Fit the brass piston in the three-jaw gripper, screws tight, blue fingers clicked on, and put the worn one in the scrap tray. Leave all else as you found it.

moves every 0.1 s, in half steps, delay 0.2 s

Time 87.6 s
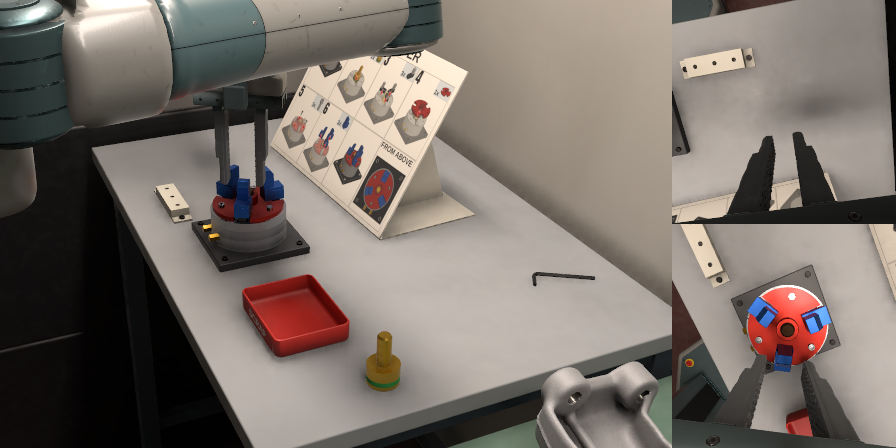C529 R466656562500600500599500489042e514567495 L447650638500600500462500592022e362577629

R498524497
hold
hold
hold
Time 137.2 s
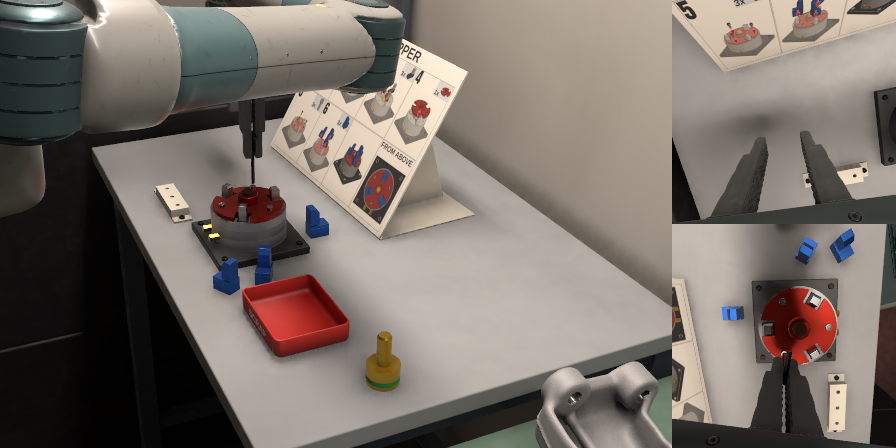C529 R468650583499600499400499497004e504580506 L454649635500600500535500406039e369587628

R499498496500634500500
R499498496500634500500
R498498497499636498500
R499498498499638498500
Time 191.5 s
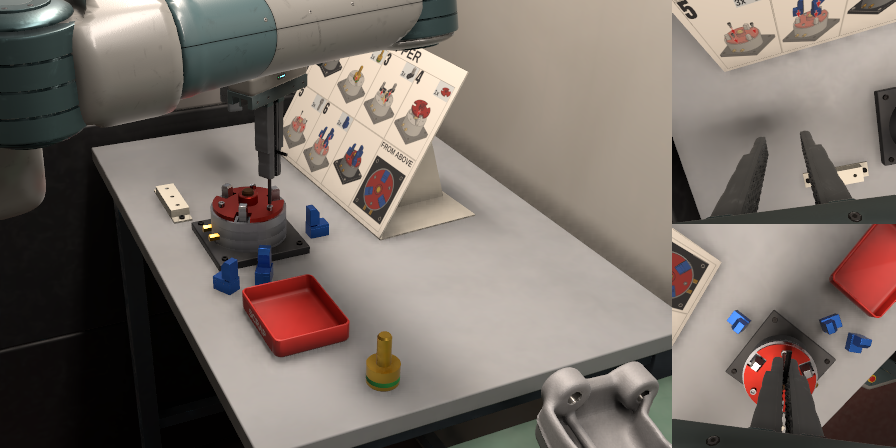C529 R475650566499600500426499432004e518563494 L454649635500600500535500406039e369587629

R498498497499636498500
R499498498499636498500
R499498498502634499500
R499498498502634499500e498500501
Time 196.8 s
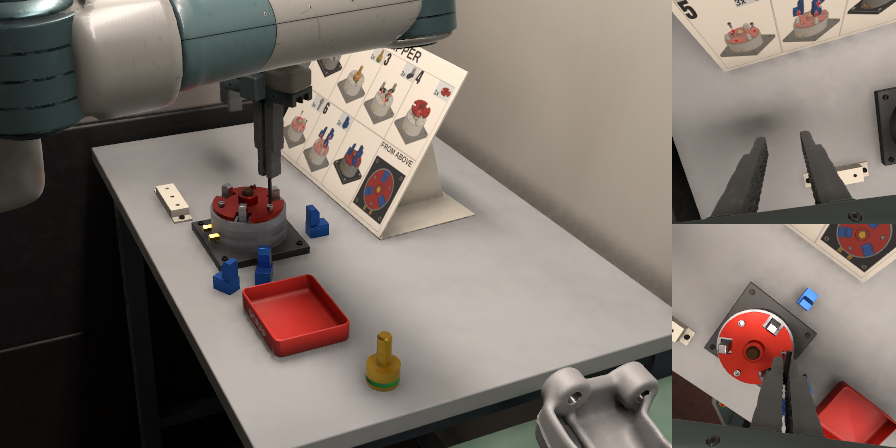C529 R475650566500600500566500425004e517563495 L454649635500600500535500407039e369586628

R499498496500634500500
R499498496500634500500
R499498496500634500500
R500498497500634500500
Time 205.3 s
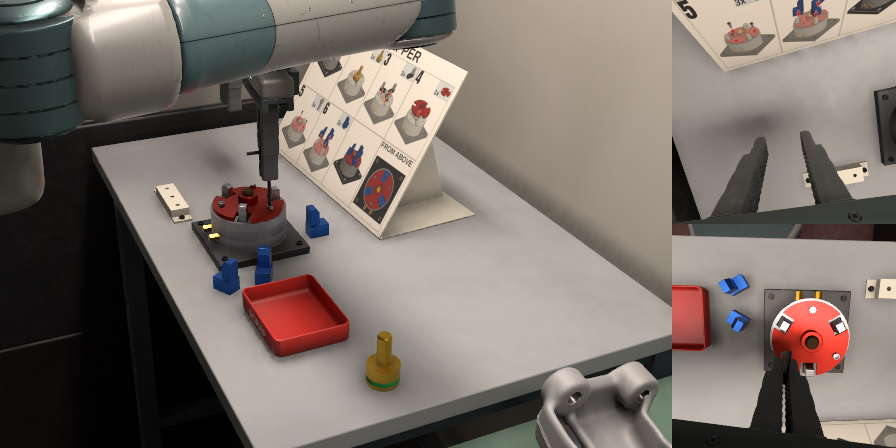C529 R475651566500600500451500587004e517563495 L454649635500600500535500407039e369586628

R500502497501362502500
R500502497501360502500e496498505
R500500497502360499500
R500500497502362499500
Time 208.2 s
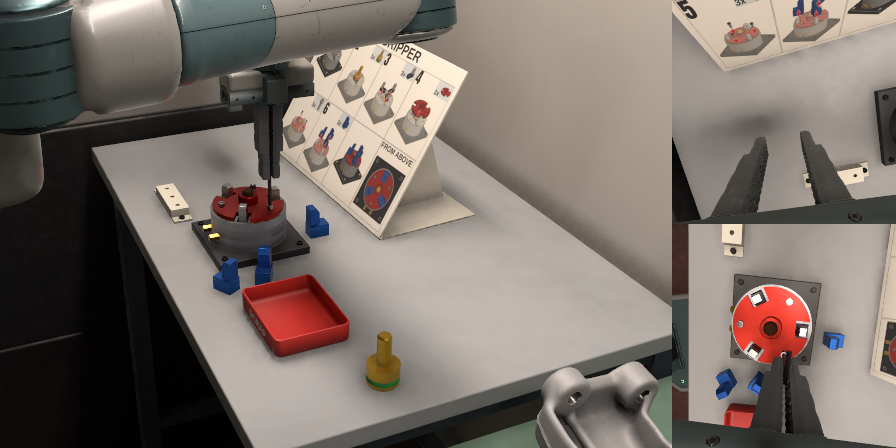C529 R475650566500600500595500531004e517561495 L454649635500600500535500406039e369585628

R499496498500632500500
R499498496500634500500
R499498496500634500500
R499498496500634500500e500500500
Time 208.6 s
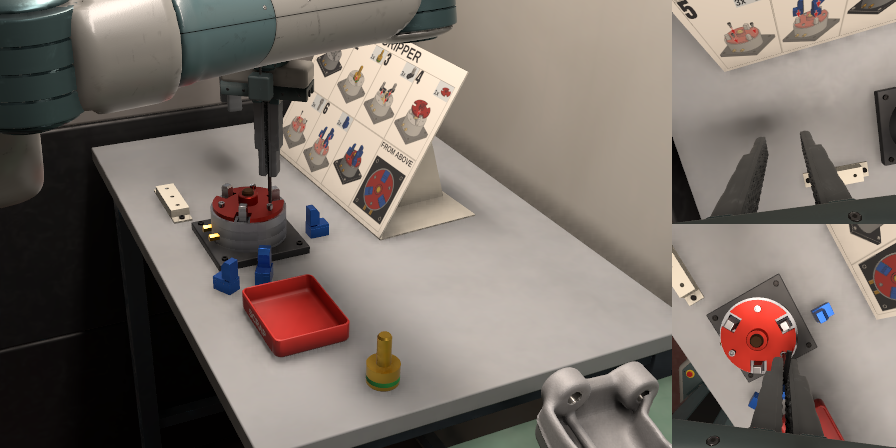C529 R475649566500600500591500458004e517562495 L454649635500600500535500406039e369585628

R499498496500634500500
R500498497500634500500
R500498497500634500500
R499498496500634500500
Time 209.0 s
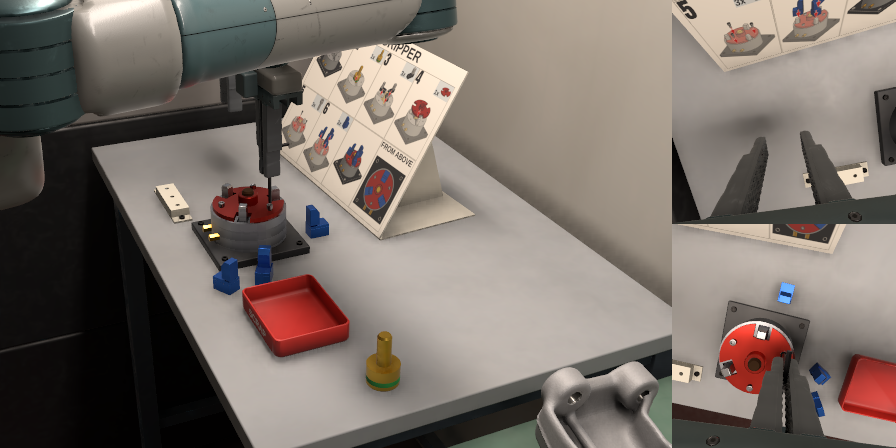C529 R475650566500600500530500405004e517561495 L454649635500600500535500406039e369585628

R499498496500634500500
R499498496500634500500
R499498496500634500500
R499498496502634499500
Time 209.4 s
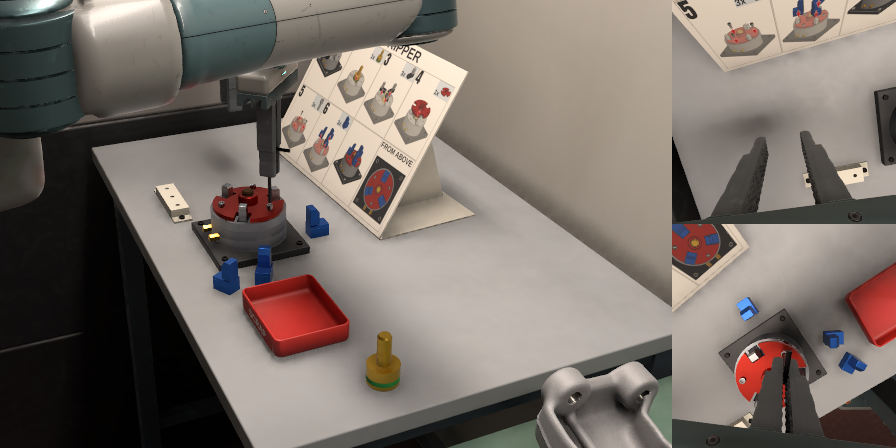C529 R475649566500600499450499413004e518562494 L454649635500600500535500407039e369585628

R498498497500634497500
R499498498500634500500
R499498498500634500500
R500498497500636500500e498504501
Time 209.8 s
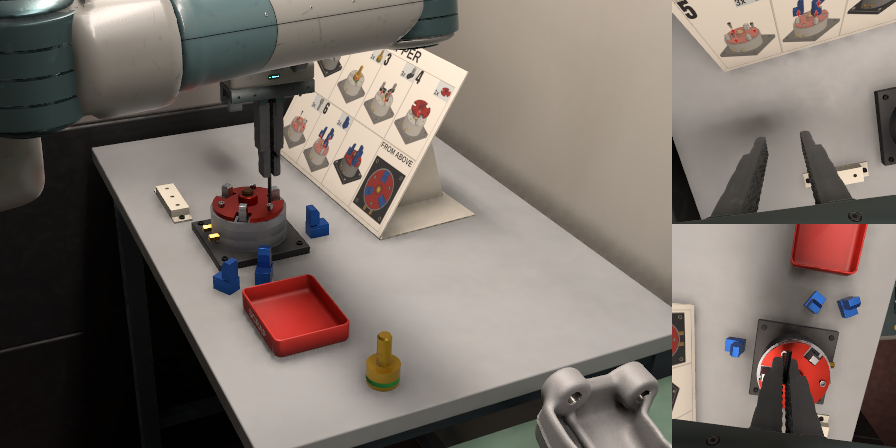C529 R475649566500600500402500478004e518563494 L454649635500600500535500407039e369585628

R498498497500636500500
R498498497500634500500
R498500497500634500500
R500498497500634500500
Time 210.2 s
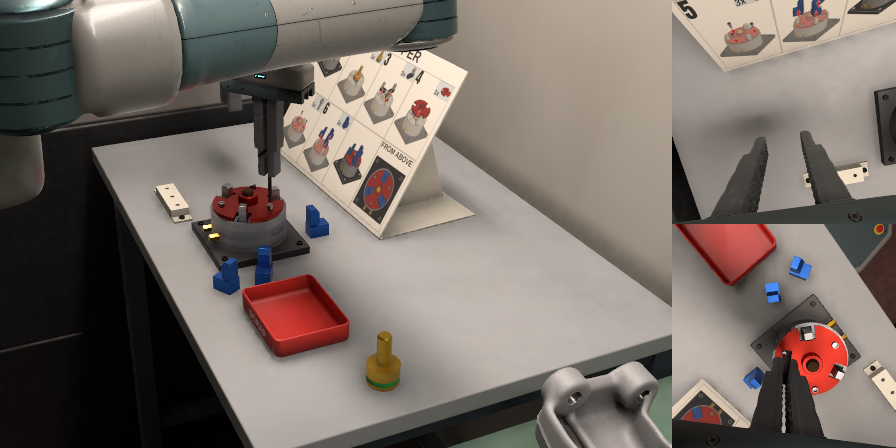C529 R475649566500600500413500549004e518563494 L454649635500600500535500407039e369585628

R500498497500634500500e496504505
R500498497499632498500
R499502498499598498500
R499508498500550500500
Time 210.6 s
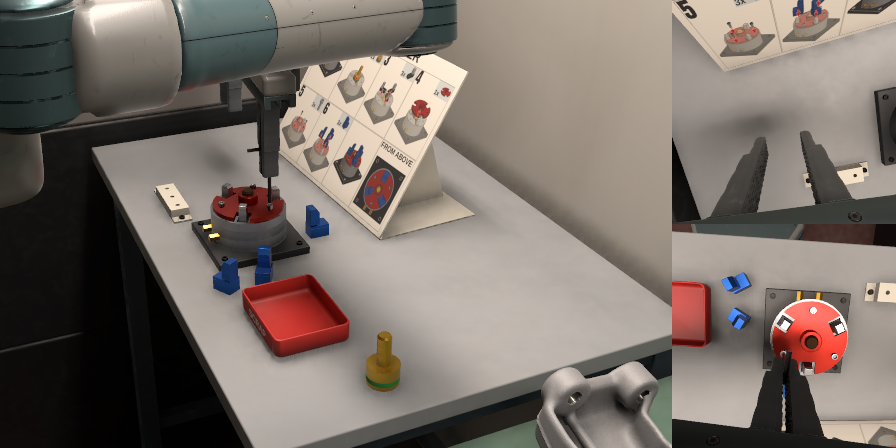C529 R475650566500600500477500597004e518565494 L454649635500600500535500406039e369585628

R498508497500480500500
R499504496500420500500
R499502496500380500500
R501502494500366500500
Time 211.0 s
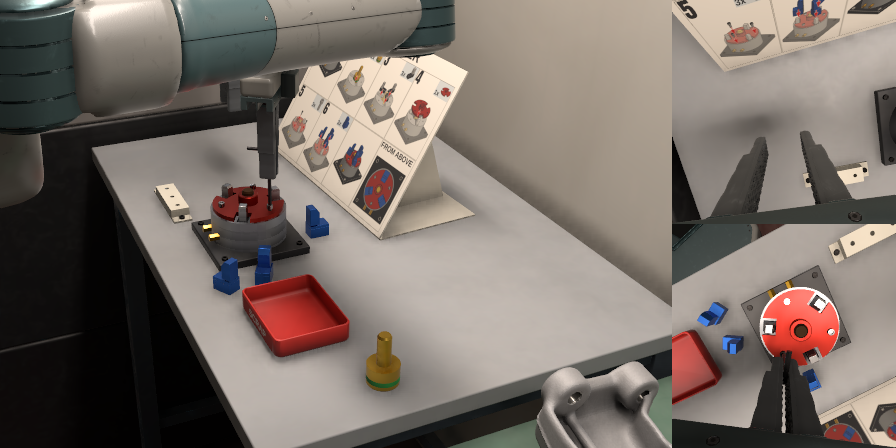C529 R475650566500600500508500600004e517565494 L454649635500600500535500406039e369585628

R501502494500362500500
R501502494500360500500
R502502496500360500500e496496505
R502502496500360500500
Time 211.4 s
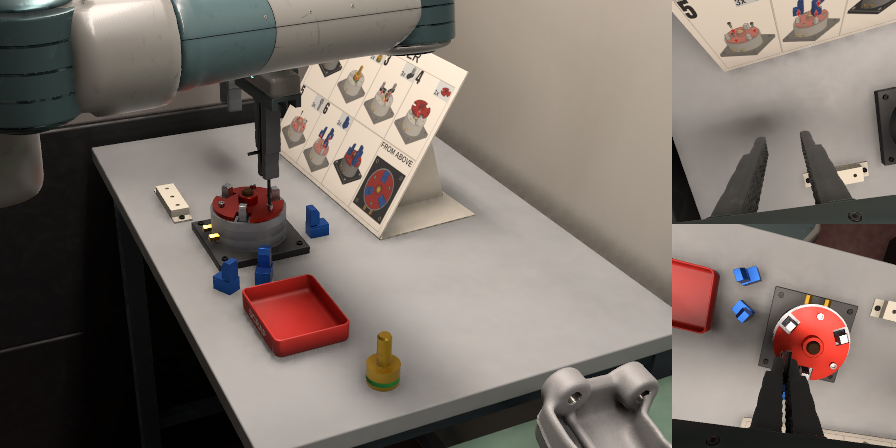C529 R475650566500600500434500575004e518564494 L454649635500600500535500407039e369585628

R502502496500362500500
R500502497500362500500
R500502497503362500500
R500500497503360500500
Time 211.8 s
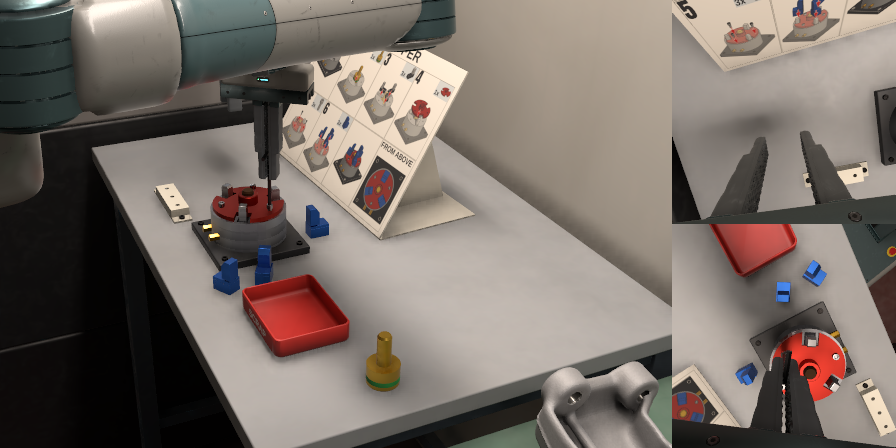C529 R475651566500600499400500500004e517563495 L454649635500600500535500406039e369585628

R500500497501360502500
R500502497500360500500
R499500498500362500500e496492505
R499500498502364499500
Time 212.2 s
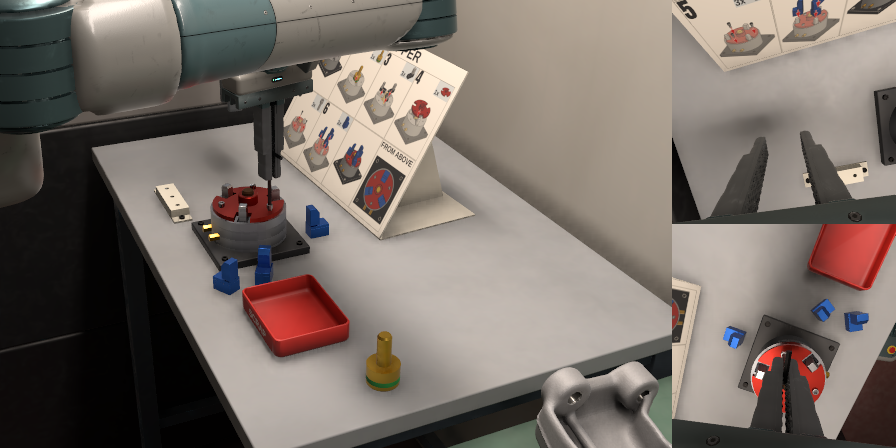C529 R475651566499600500434499424004e517563494 L454649635500600500535500406039e369585628

R500498497502364499500
R500498497502362499500
R500498497500362500500
R500498497500362500500
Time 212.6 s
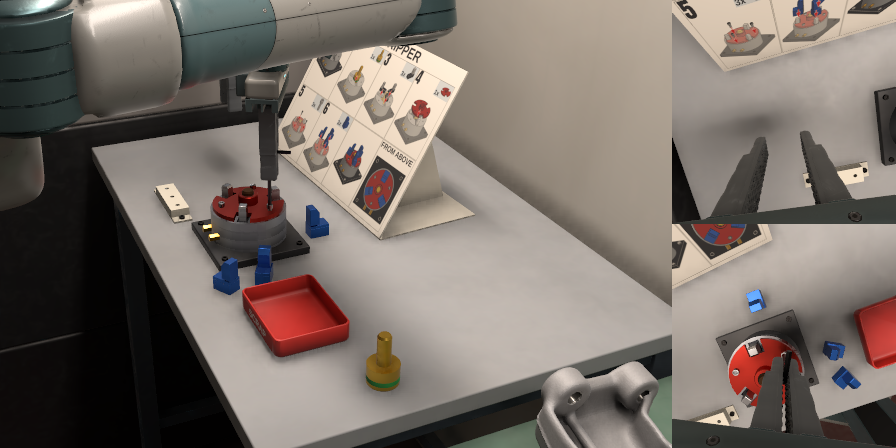C529 R475651566500600500513500401004e517562495 L454649635500600500535500406039e369585628

R499498498500364500500
R499498498502364499500
R499498498502364499500
R499498498502366499500e496496505
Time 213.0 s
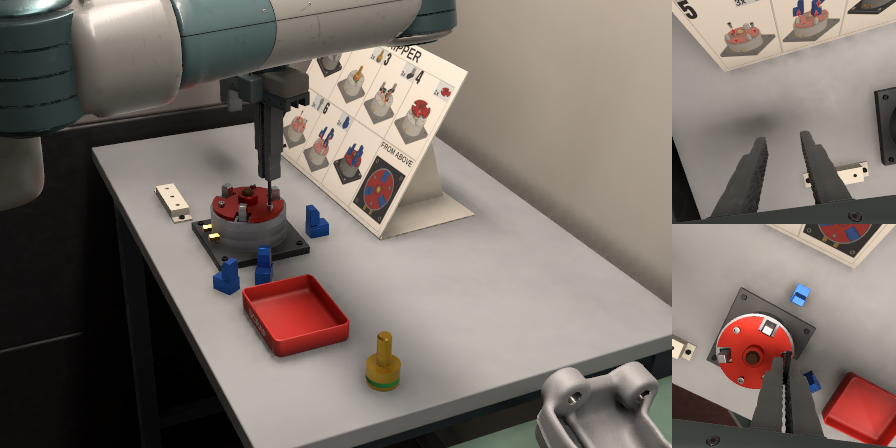C529 R475651566499600500583500444004e517562495 L454649635500600500535500407039e369585628

R500498497502400499500
R500498497502446499500
hold
hold
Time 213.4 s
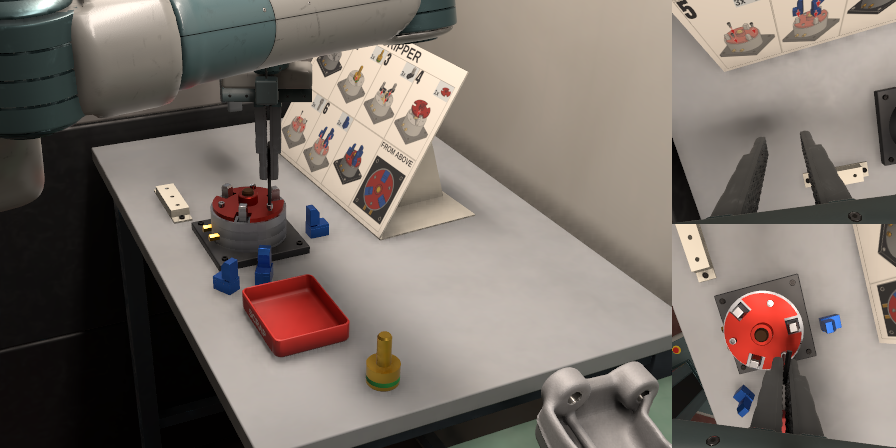C529 R475651566500600500599500513004e517561495 L454649635500600500535500406039e369585628

hold
R501484494 L503496483
R503470488 L505498466
R512458469500502500500 L510498436
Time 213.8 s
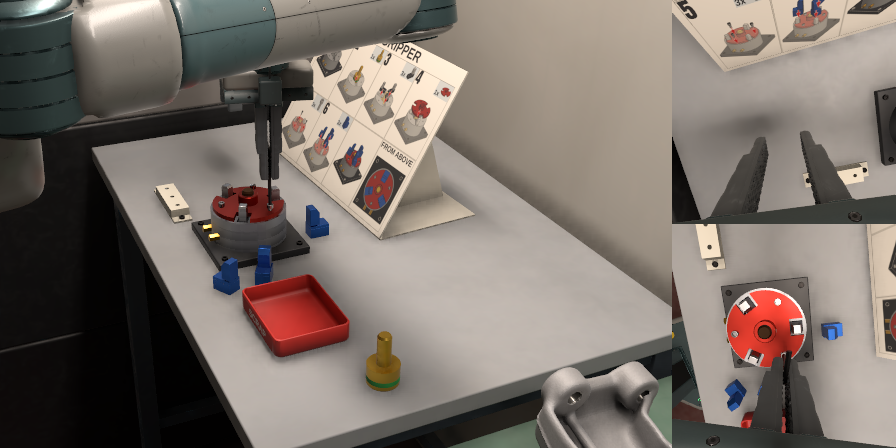C529 R475651566500600500599500517004e517561495 L454649635500600500535500407039e369585628

R520454443500506500500 L514498411
R532460415500510500500 L519498390
R540472395498512501500 L522500380
R544480384498512501500 L522502378
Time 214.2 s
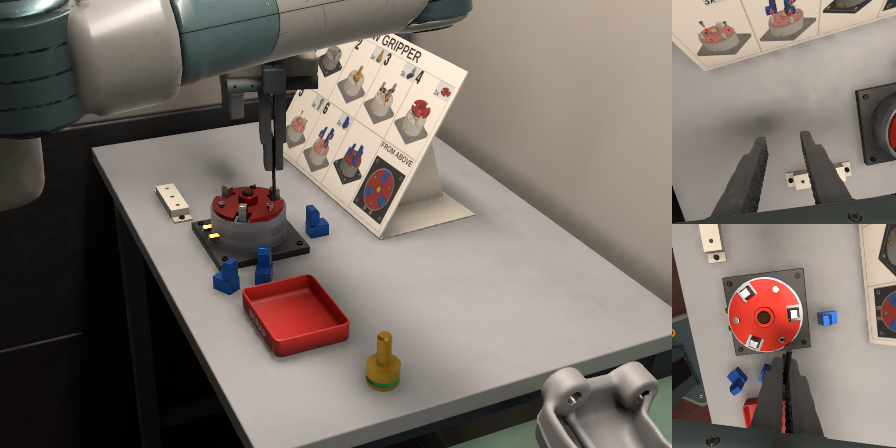C529 R479643558501600501599499514004e523556487 L457649621500600500536500407039e372587628

R546484380498512501500 L522502378500500500503
R545484378498512501500e546482393 L522502378
R545484378497512500500 L522502378
R545482378497512500500 L521502379
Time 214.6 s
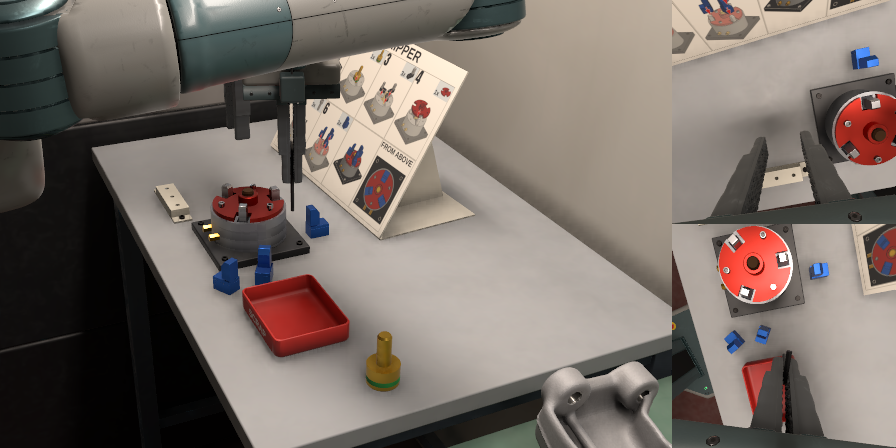C529 R487640537500600501600500506004e533553468 L461650600501600500535500407039e380592625

R547484377498512501500 L520504381
R547484377498512501500 L518518395
R547484377498514501500e518488365 L514536413
R545484378497514500500 L508556443
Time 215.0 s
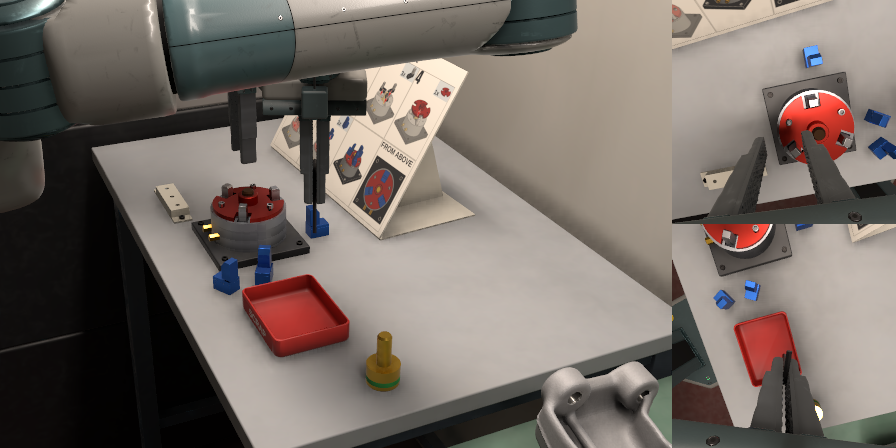C529 R495637516500600501600500499004e539550445 L465651579501600500536500407042e392597621

R545484381497512500500 L504566468
R545484381497512500500 L501558487
R545484381499512498500 L498540497
R545484381500512500500e475496353 L497518500
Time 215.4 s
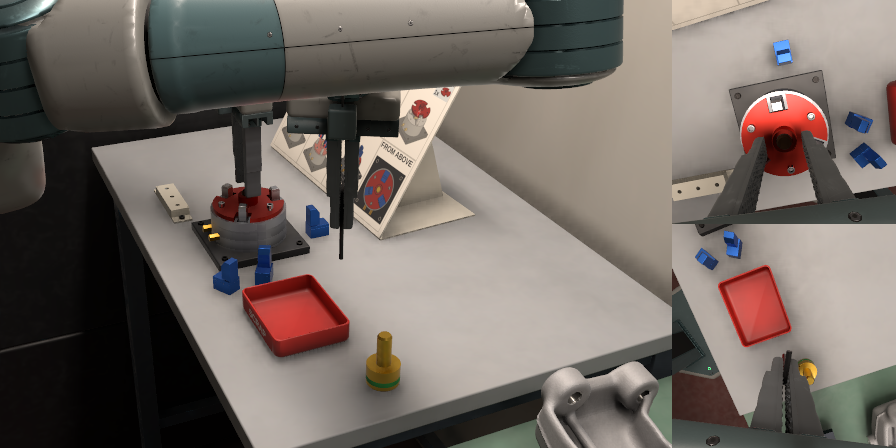C529 R504635495500600500600500491004e540549420 L466662572500600500535500406042e395603617

R545484381500512500500 L497506500500500500460
R545482381498514501500 L497500500500500500460
R545482381497514500500 L498498501500500500466
R545484381497512500500 L499494498
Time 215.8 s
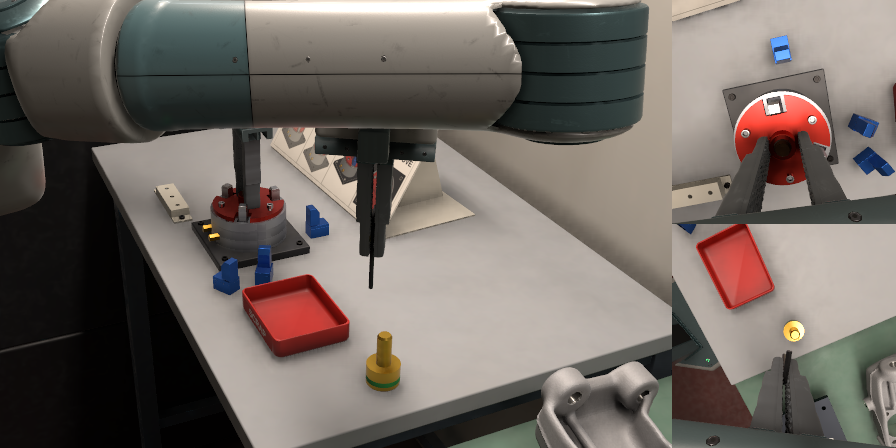C529 R512632473500600501599500483004e534549392 L466665572500600500536500407030e394605617

R545484381499512498500e432518369 L499492498
R544484384499512498500e427518380 L499490498
R540484392499512498500
R531488413497510500500
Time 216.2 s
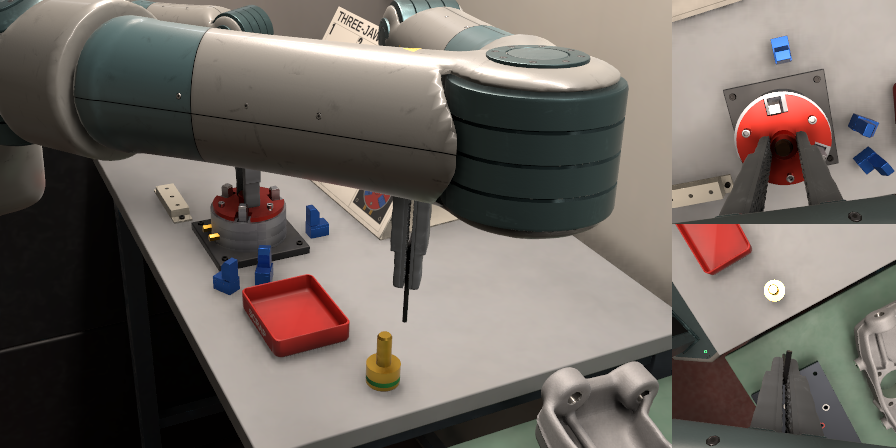C529 R520630455500600501597500477004e525552373 L466664572500600500536500407030e394605617

R521490438497506500500
R511494467
hold
hold
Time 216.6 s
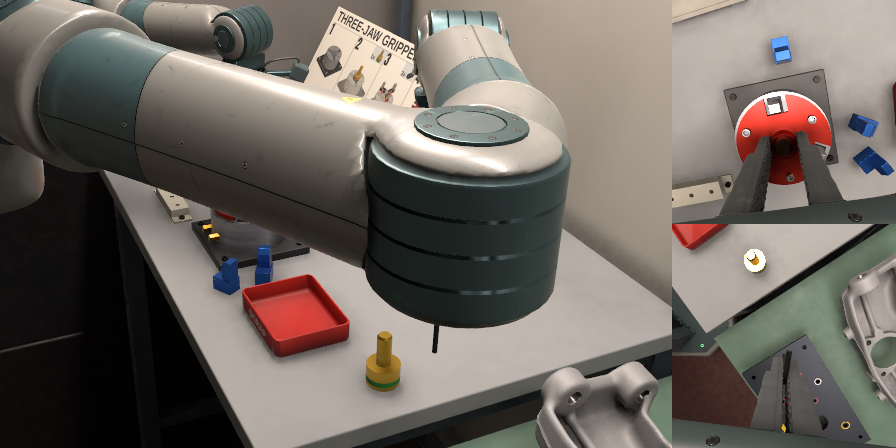C529 R526628440500600500596500471004e513556356 L466664572500600500535500406030e394604617

hold
hold
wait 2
R496498501
R494496502
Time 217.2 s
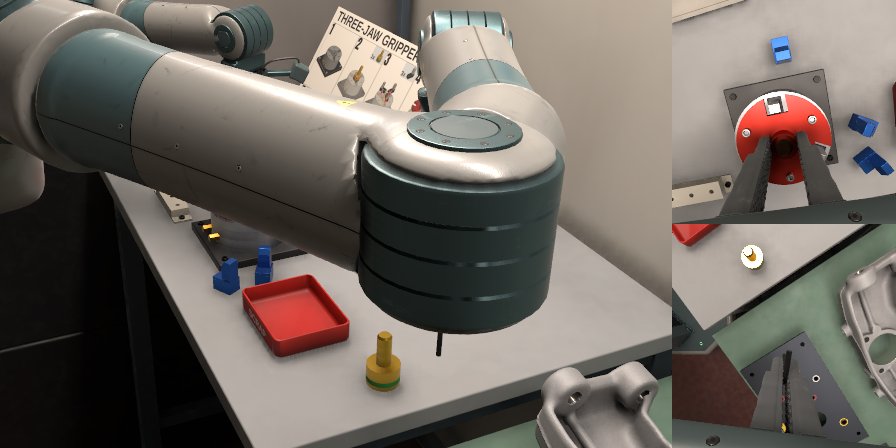C529 R526628440500600500596500471004e513556356 L466664572500600500535500406030e394604617

hold
hold
R497498500
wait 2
L499480498
L497462500
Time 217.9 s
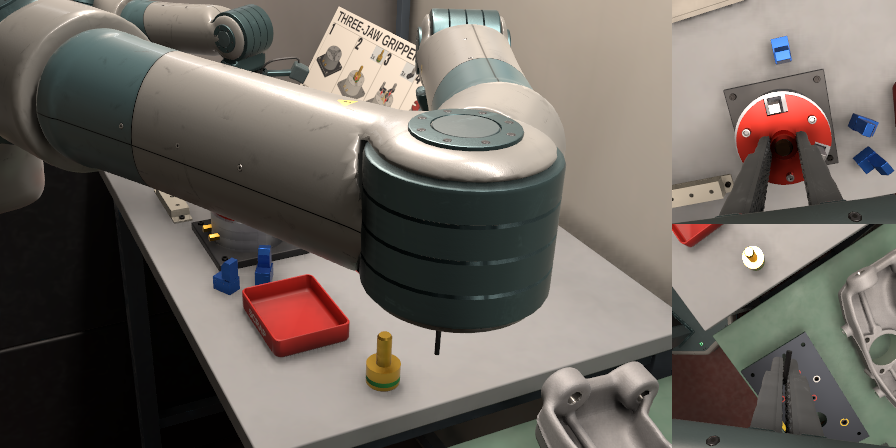C529 R525628440500600500596500471004e513556356 L466664572500600500535500406030e394604617

L498432501
L496408508e515438521
L490412524502500499500e498426531
L478450541e480440530
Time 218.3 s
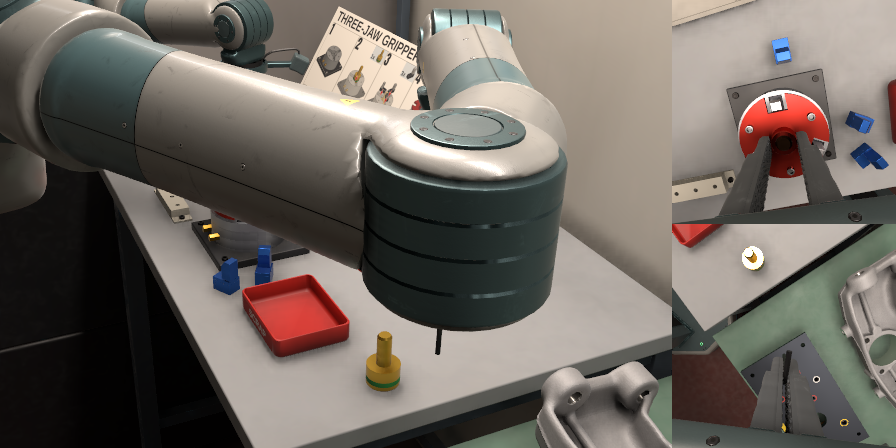C529 R526628440500600500596500471004e513556356 L467658572500600499535499406010e395602617

L483480537
hold
hold
L498498501
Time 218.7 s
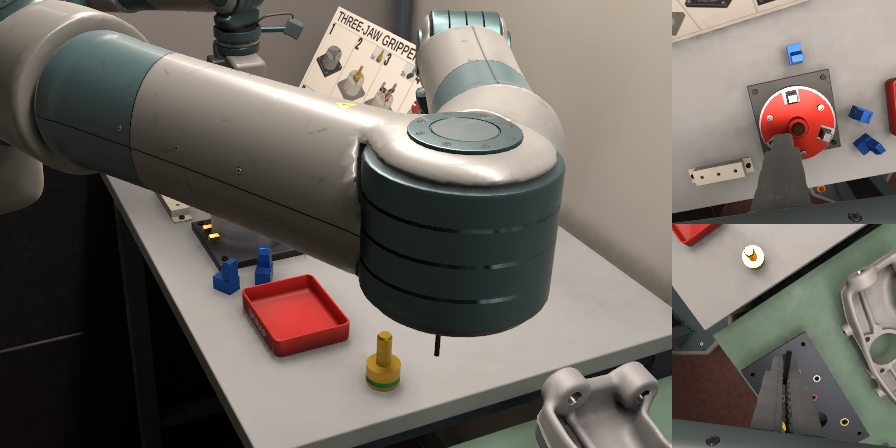C529 R525628440500600500596500471004e513556356 L464649578500600500535500406000e392591622

hold
L497498500500500500540
R489500513500512500500 L492500513499500498540
R482502530500528500500 L488500531496500498530
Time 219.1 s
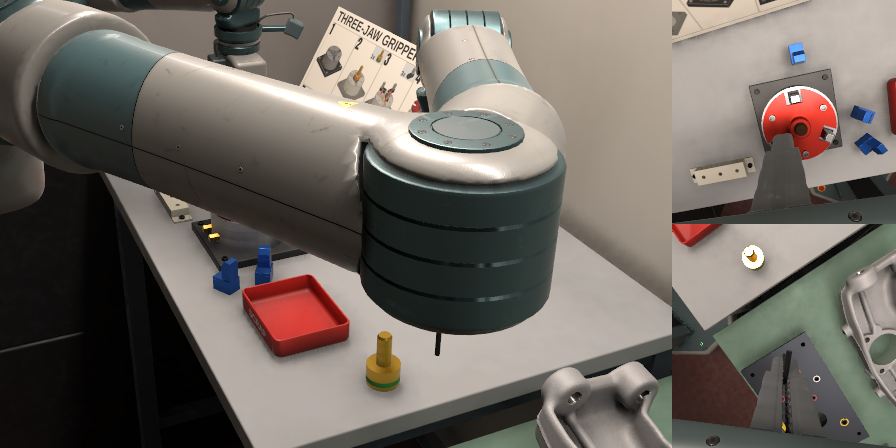C529 R525628440500600500596500471004e513556356 L464649578500600500535500406012e392591622

R468506555500552500500 L476500559492500496500
R456508579500572500500 L470502584488500494500
R447510593500586500500 L464502600485500493500
R443510598500592500500e569478608 L464500603485500493500
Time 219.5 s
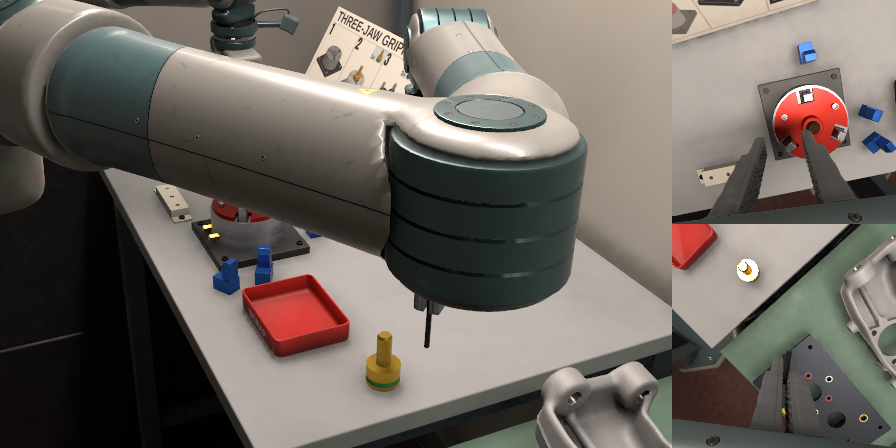C529 R522629446500600500588500452004e516555360 L462649584501600497535497406042e387591624

R445512597500596500500e565476616 L464500603485500493500
R445512594502596499500 L466500599487500492500
R445512594503596500500 L466500596488500494500
R445512597503596500500 L472500580491500494500
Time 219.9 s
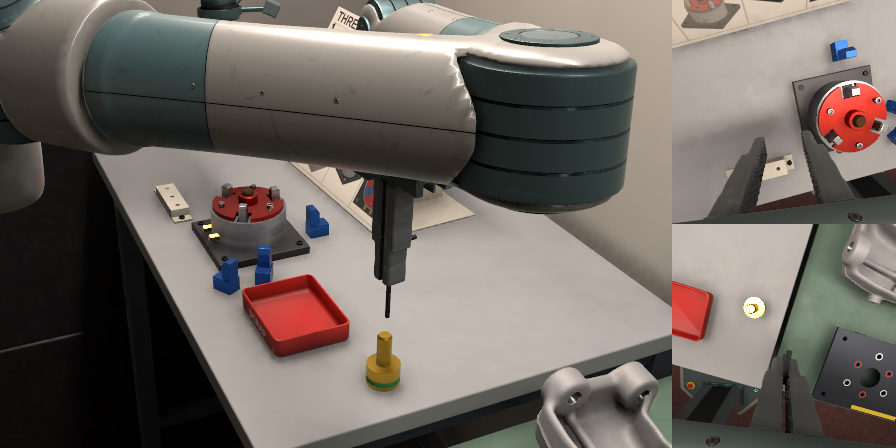C529 R512632465500600499542499409004e531550385 L455650605506599487535486407042e367588628

R443512598501598502500 L477498561492500496500
R443514601501600502500e532500642 L485498538
R442514604502602499500
R442514604502604499500
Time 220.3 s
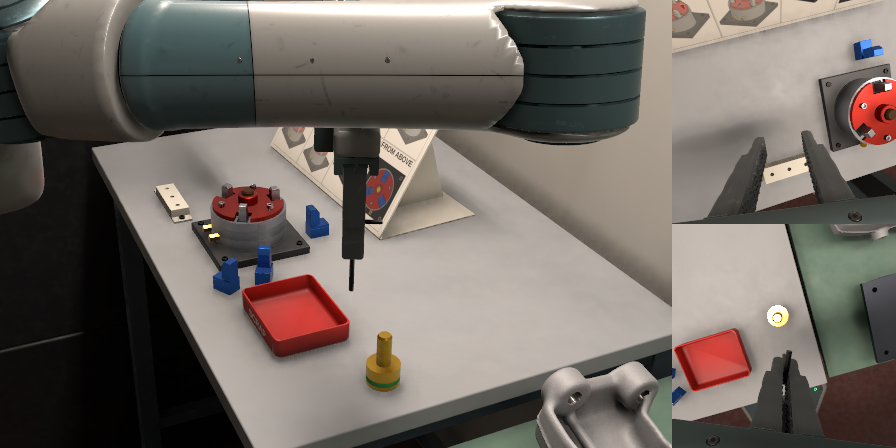C529 R503634481500600499491499400004e537550402 L451650617508598481534480408042e361586628

R440514605502606499500 L497498500
R439514606503608500500e496516641
R437516610503610500500e487516643 L499498498
R436516613502612499500
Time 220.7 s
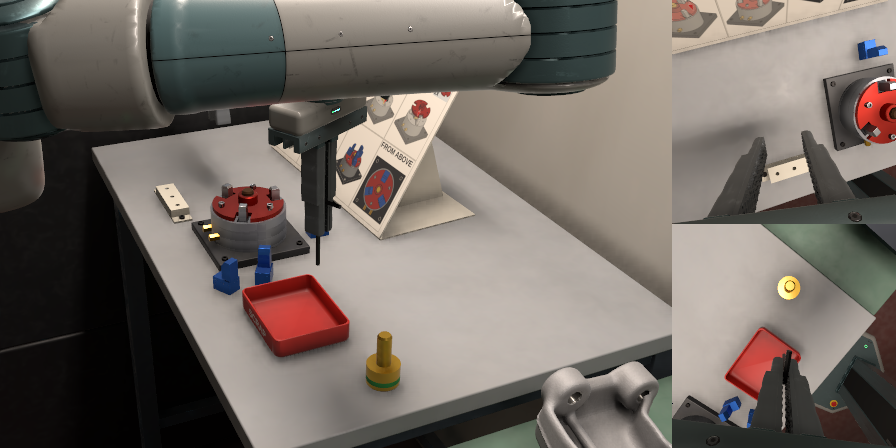C529 R493636500500600499433499426004e540551429 L451650618508598481534479408042e360586628

R435516614502614499500
R435514614502614499500
R436514613503614500500e457522625
R435516611503614500500e453526619
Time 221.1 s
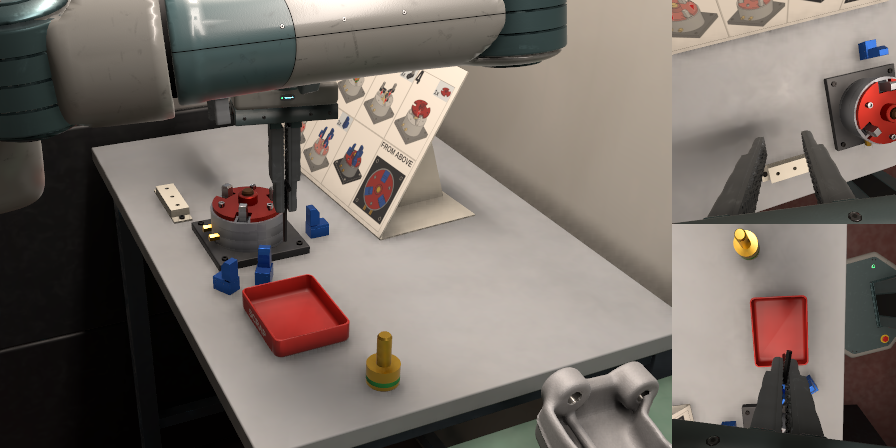C529 R480640523500600499400500495004e535556461 L451650618508598481534480408042e360586629

R438514612503614498500e446524616
R438516612502614499500e440532611
R438514615502614499500e433526608
R438516612502612499500
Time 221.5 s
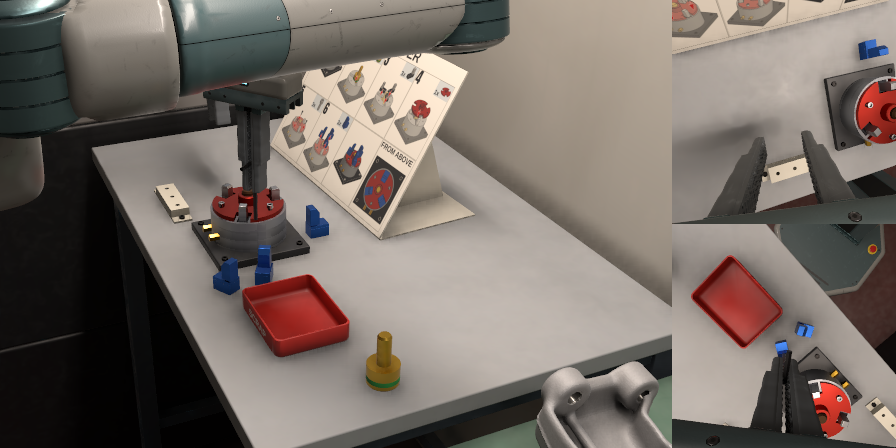C529 R469643544500600499420500561004e526560483 L451650618508598481534480408042e360586628

R442518604502606499500
R450520588503592498500
R464520563503566498500
R480518537503542500500
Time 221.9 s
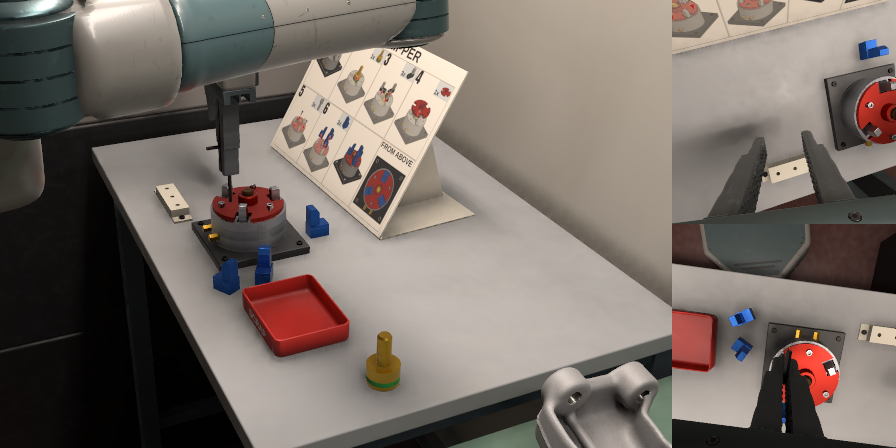C529 R459647563500600499474501596004e513564500 L451650618509598481534480408042e360586628

R493510515503520500500
hold
hold
hold
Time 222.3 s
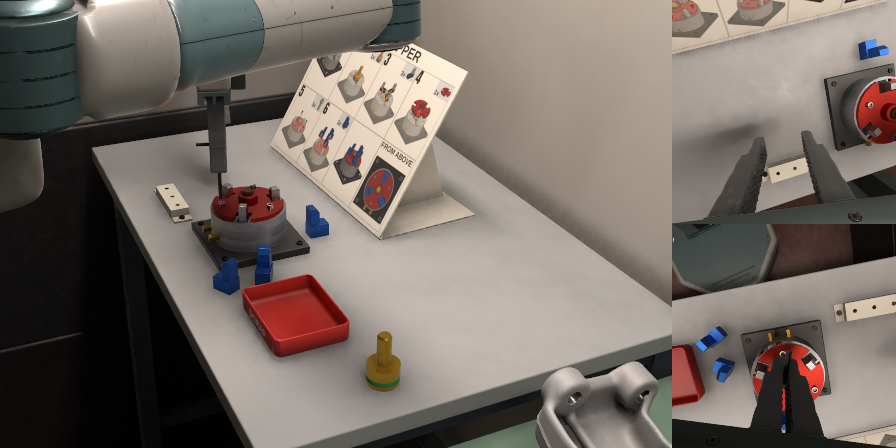C529 R456649568500600500492500600004e509567503 L451650618508598481534480408042e360586628

hold
hold
hold
R501498494
L501498494
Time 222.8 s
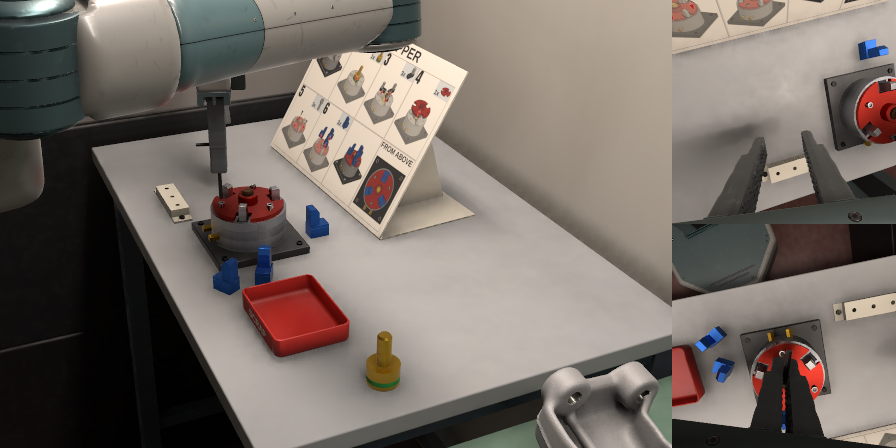C529 R456649568500600500492500600004e509567503 L451650618509598481534479408042e360586628

R501498494
hold
hold
R500500497
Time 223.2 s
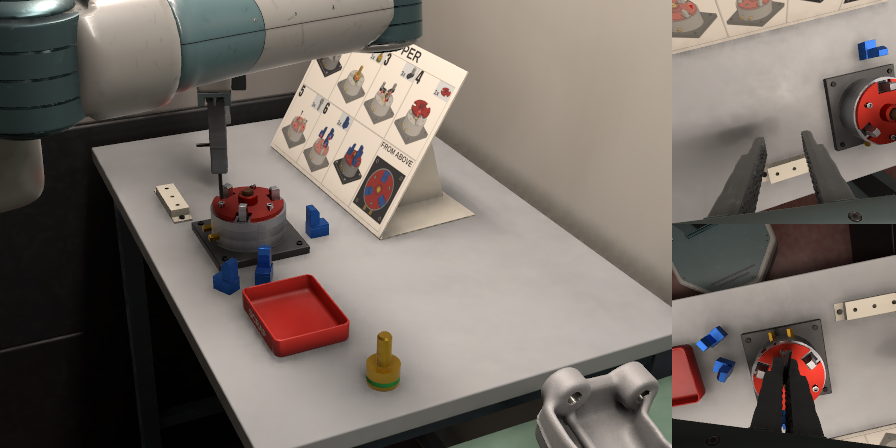C529 R456649568500600500492500600004e510567503 L451650618508598481534480408042e360586628

R499504496500498500500
R499510496
R498512497500492500500
R499510498500454500500
R499504498500412500500
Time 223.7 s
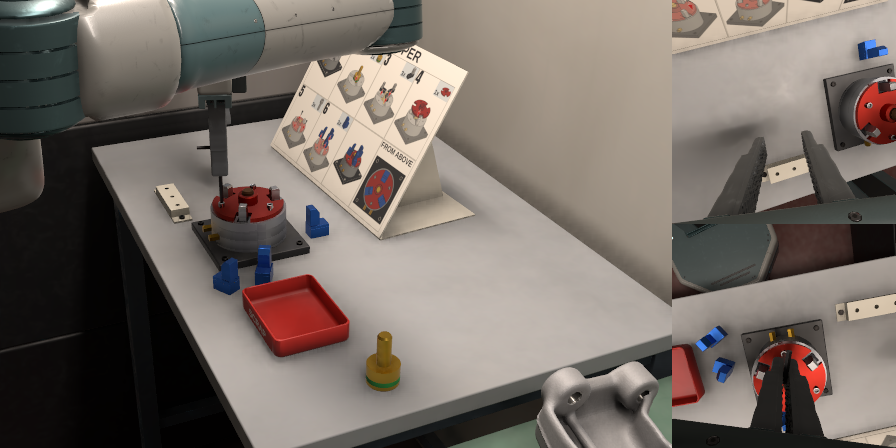C529 R456651568500600500490500600004e510568503 L451650618508598481534480408042e360586628

R500500497500380500500
R500500497502370499500
R500500497503368500500
R500500497501368502500
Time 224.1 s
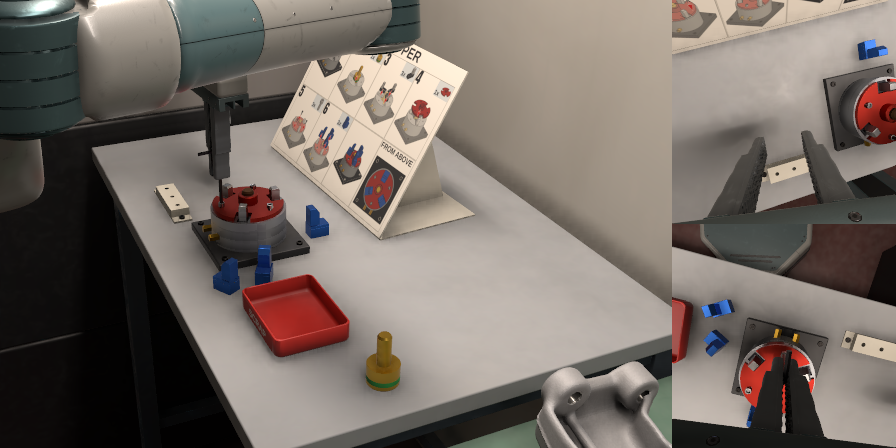C529 R456651568500600499433501574004e509567504 L451650618509598481534480408042e360586628

R500498497501366502500
R500498497500366500500
R500498497502366499500 L499496498
R500498497502368499500
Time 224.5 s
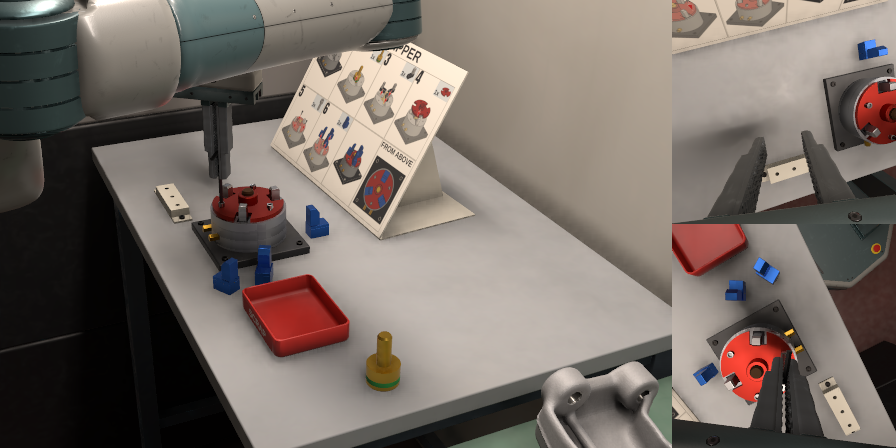C529 R456651567500600500400500502004e509566504 L451650618508598481534480408042e360586628

R500498497500366500500
R500498497500366500500e498492501
R500498497500366500500
R499498498500368500500
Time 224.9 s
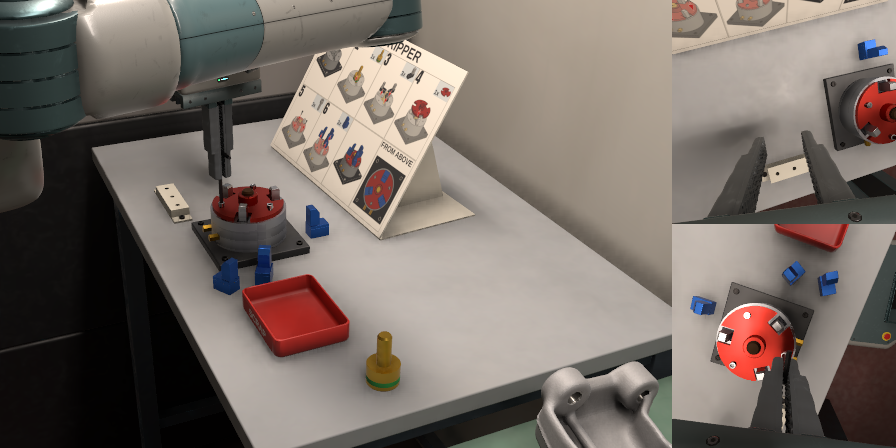C529 R456651568500600500431500428004e509565504 L451650618509598481534479408042e360586628

R499498498500368500500
R499498498500368500500
R499498498500366500500
R500498497500366500500
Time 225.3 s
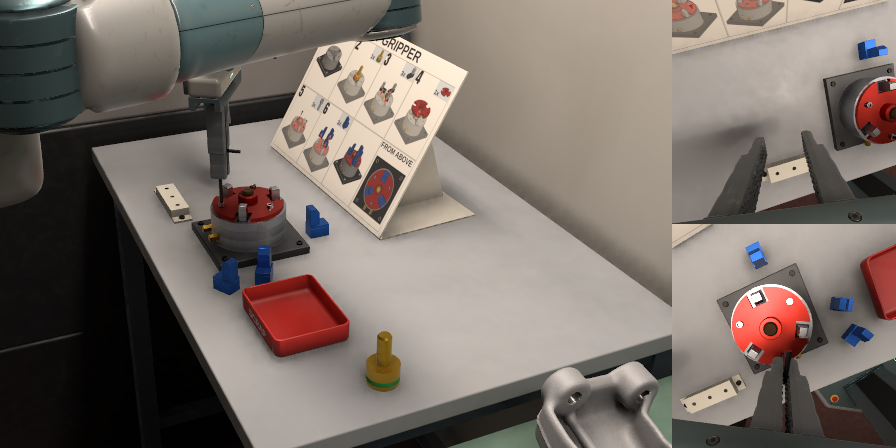C529 R456651568500600500496500400004e509564504 L451650618508598481534479408042e360585628

R500498497500366500500
R500498497500368500500
R500498497500368500500
R500498497500366500500
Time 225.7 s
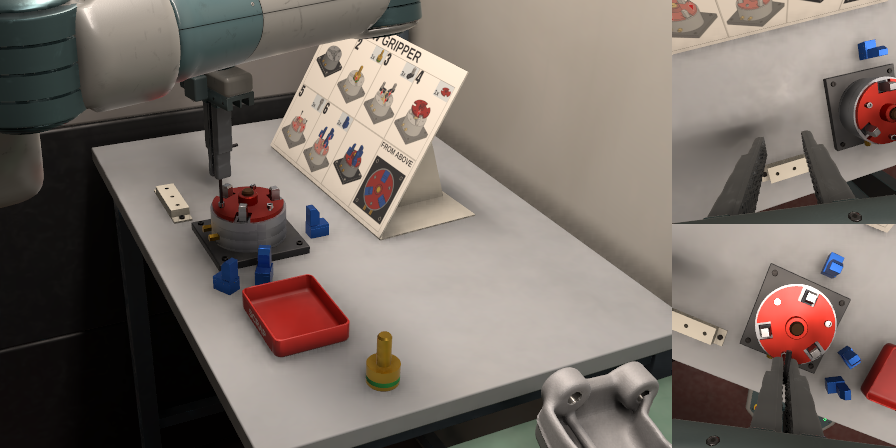C529 R456651568500600500571500429004e509563504 L451650618508598481534479408042e360585628

R500498497500366500500
R500498497502366499500
R500498497502370499500
R500498497502404499500
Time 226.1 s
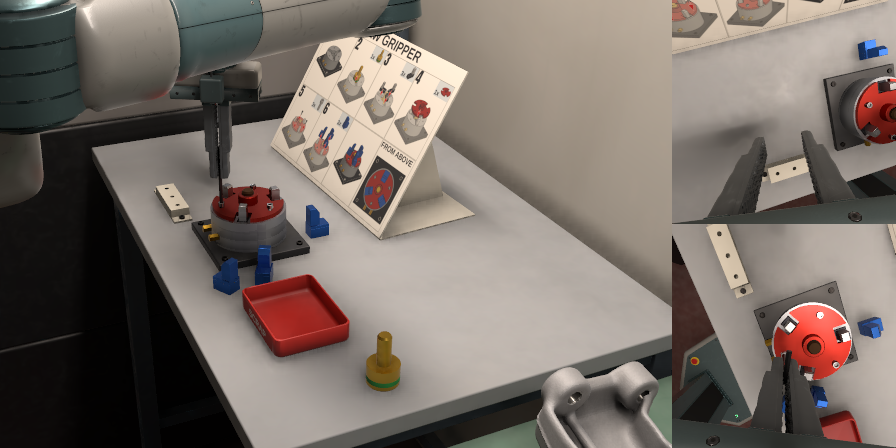C529 R456651568500600499599500514004e509563504 L451650618509598481534480408042e360585628

R500498497500448500500
hold
hold
hold
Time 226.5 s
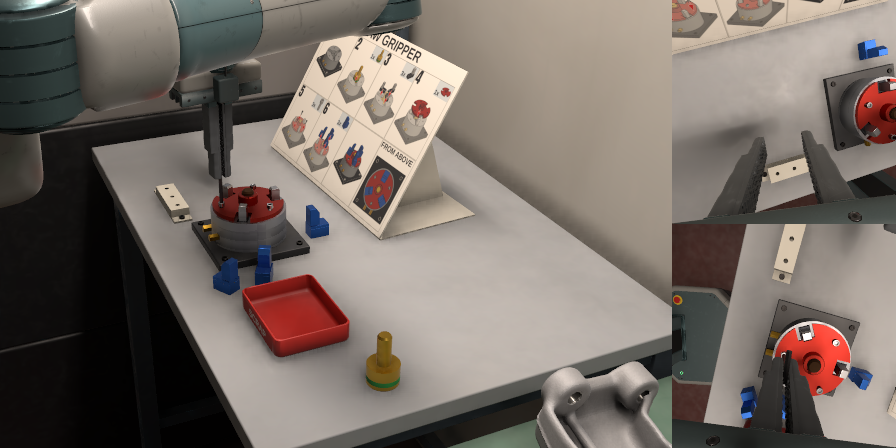C529 R456651568500600499584501554004e509562504 L451650618509598481534480408042e360585628

R500492497502510499500
R500486497502526499500
R500486497500564497500
R500492497499600498500
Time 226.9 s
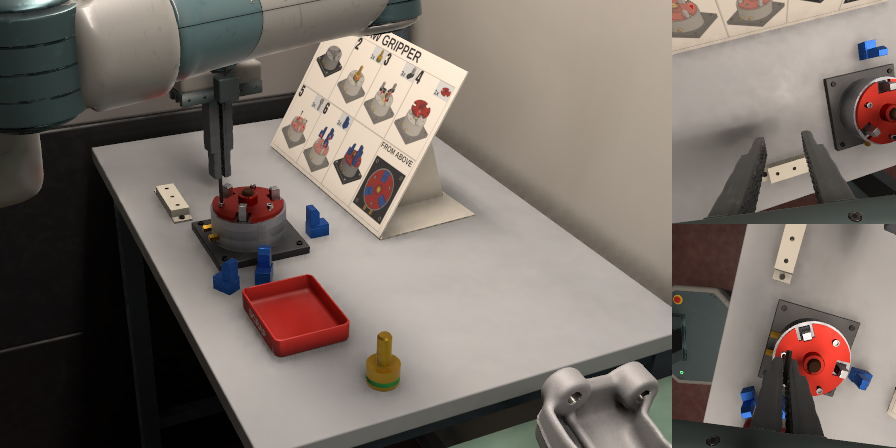C529 R456651568500600500586500551004e509562504 L451650618508598481534479408042e360585628

R498496497500624500500
R498498497501630502500
R498498497500632500500
R500498497500634500500
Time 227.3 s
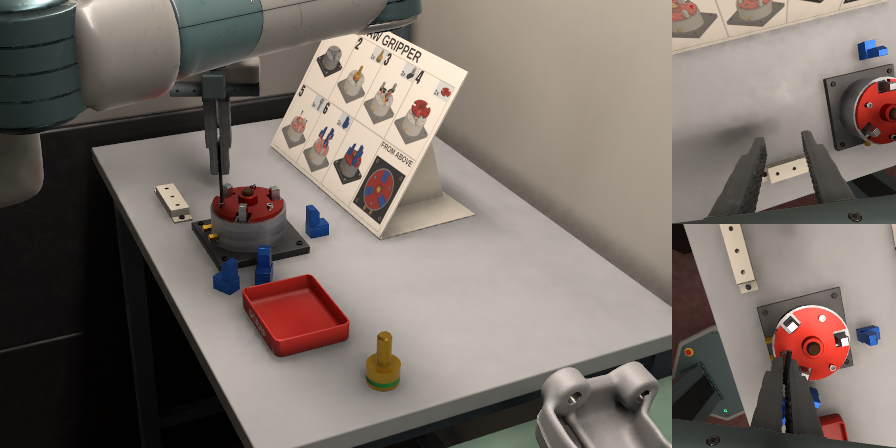C529 R456650568500600500599500483004e509562504 L451650618509598481534479408042e360585628

R500498497500634500500
R500498497500634500500
R499498496500634500500
R499498496500634500500e500504500
